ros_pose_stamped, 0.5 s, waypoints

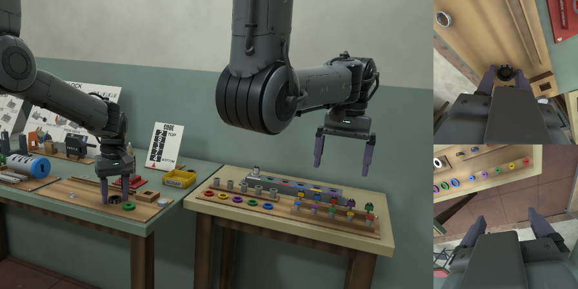R 394 -345 994, 0 0 -100, 0 -100 0, 94. L 280 226 820, 0 0 -100, 80 -60 0, 45. Base. Camera -416 -399 1244, 87 40 -27, 43 -90 5
right_pose: {position: {x: 0.3941, y: -0.3448, z: 0.9935}, orientation: {x: 1.000, y: 0.000, z: 0.000, w: 0.000}}
right_gripper: {position: 0.0940}
left_pose: {position: {x: 0.2795, y: 0.2263, z: 0.8198}, orientation: {x: 0.895, y: 0.446, z: 0.000, w: 0.000}}
left_gripper: {position: 0.0453}
base: {forward: 0.0000, left: 0.0000, turn_left: 0.000}

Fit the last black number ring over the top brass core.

right_pose: {position: {x: 0.3944, y: -0.3448, z: 0.9941}, orientation: {x: 1.000, y: 0.000, z: 0.000, w: 0.000}}
left_pose: {position: {x: 0.2797, y: 0.2263, z: 0.8203}, orientation: {x: 0.895, y: 0.446, z: 0.000, w: 0.000}}
left_gripper: {position: 0.0245}
base: {forward: 0.0001, left: -0.0002, turn_left: 0.000}
